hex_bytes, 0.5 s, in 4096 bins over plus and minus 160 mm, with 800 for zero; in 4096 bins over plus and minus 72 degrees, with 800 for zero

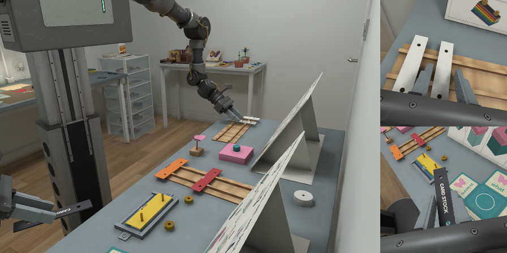R -286 344 447, 68 62 39, 50 0 -87, 27. L 216 459 1257, 70 60 -39, -48 0 -88, 38. Base. Camera 487, -1 37 93, 100 3 0

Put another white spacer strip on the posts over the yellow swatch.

800800800800800800CBB8368067CE800800800CF2800800800
